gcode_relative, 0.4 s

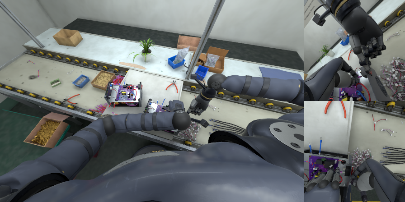R 287 -255 203, -43 72 -54, 24 -49 -84, 0, tips 14 42 124, 17 53 126, 6 44 68, -10 41 60, -22 40 55. L 322 -205 183, 10 2 -100, -89 45 -8, 0, tips 14 -40 126, 17 -54 126, 6 -46 62, -10 -42 56, -22 -42 51. Base. Head -13 60. Camera 115 -16 731, 49 -11 -86, -23 -97 0

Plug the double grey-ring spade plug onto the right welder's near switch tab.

T1 G91 G1 X0.3 Y0.8 Z-0.2
T2 G91 G1 X-1.5 Y-0.9 Z0.3 A0.5 B-0.1 C1.0 S0.0
